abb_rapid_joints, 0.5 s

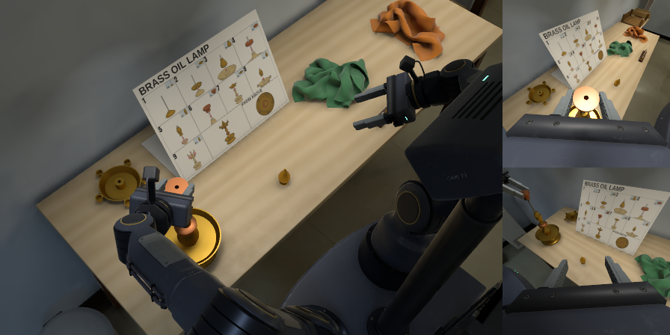R joints 26 -23 -17 133 41 56 72, 312 -279 289, 65 50 -57, 61 -79 0, 71. L joints 18 4 10 117 47 43 79, 449 151 292, 45 -68 -57, -83 -55 0, 47. Torso joints 499. Base. Camera -48 428 1199, 39 -39 -84, -70 -71 0
T_ROB_R: MoveAbsJ [25.8,-23.3,-17.2,132.6,41.2,56.2,72.3], vmax, fine, tool0;
T_ROB_R: g_MoveTo 70.8;
T_ROB_L: MoveAbsJ [17.8,4.0,9.5,117.2,46.7,42.8,79.0], vmax, fine, tool0;
T_ROB_L: g_MoveTo 47.4;
Set_torso [499.2];
Set_base [0.0,0.0,0.0];

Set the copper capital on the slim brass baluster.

T_ROB_L: MoveAbsJ [18.0,4.5,9.5,117.5,47.3,42.5,77.9], vmax, fine, tool0;
T_ROB_L: g_MoveTo 37.5;
Set_base [0.0,0.1,0.0];
